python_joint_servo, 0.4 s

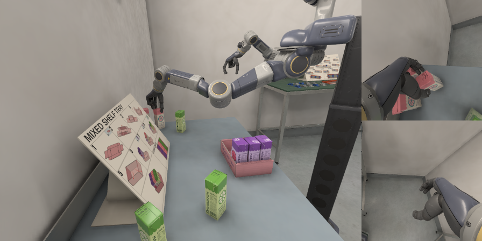R joints 33 90 -61 103 62 -100 56, 502 -103 1143, 0 0 -100, 100 7 0, 62, tips 15 8 125, 23 85 125, 6 85 125, -10 40 66, -21 39 59. L joints 45 74 -48 43 60 -69 -21, 671 440 998, 0 0 -100, -99 13 0, 54, tips 15 -12 125, 23 -81 126, 6 -80 126, -10 -40 66, -21 -39 59. Torso joints 602. Base. Camera -86 1028 1293, 65 -66 -37, -73 -68 -7
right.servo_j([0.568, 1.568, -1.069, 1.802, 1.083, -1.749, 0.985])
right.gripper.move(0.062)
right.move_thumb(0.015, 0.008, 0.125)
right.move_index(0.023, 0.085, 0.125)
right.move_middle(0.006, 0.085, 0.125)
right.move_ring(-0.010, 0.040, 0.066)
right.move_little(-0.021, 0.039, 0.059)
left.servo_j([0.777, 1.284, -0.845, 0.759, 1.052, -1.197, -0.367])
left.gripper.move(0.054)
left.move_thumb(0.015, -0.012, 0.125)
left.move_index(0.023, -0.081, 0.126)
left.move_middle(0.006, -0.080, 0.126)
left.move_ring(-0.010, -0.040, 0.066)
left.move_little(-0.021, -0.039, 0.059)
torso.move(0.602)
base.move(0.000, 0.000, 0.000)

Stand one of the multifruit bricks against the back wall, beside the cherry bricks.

left.servo_j([0.777, 1.279, -0.845, 0.758, 1.050, -1.191, -0.370])
left.gripper.move(0.020)
left.move_thumb(0.015, -0.022, 0.124)
left.move_index(0.023, -0.066, 0.125)
left.move_middle(0.006, -0.069, 0.125)
